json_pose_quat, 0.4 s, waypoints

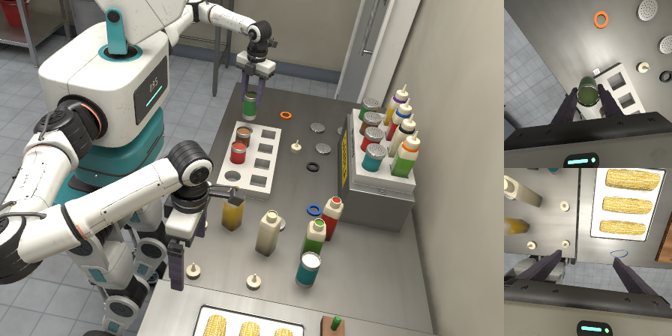R 360 -345 1057, 0 0 -100, 0 -100 0, 128. L 333 422 976, 0 1 -100, 94 -33 0, 49. Base. Camera 526 -849 1780, -9 75 -66, 97 21 11
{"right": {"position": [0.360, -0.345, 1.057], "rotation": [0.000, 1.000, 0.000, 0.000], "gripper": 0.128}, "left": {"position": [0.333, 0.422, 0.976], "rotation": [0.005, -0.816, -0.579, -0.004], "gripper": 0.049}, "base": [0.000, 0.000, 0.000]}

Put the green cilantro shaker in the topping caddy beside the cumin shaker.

{"left": {"position": [0.336, 0.372, 0.963], "rotation": [0.001, -0.815, -0.579, 0.000], "gripper": 0.039}}
